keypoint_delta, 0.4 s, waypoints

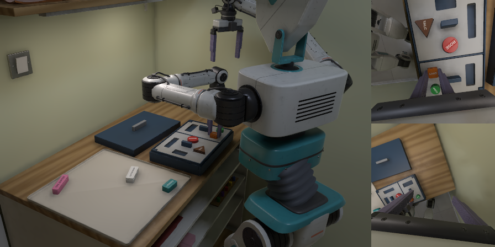R 189 377 1525, 0 100 0, 86 0 52, 128. L 139 655 1306, 0 100 0, -89 0 46, 31. Base. Camera 1523, 1 42 91, 100 -2 0

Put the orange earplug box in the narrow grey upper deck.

R500500500 L500505500488500506512500494 B500500500
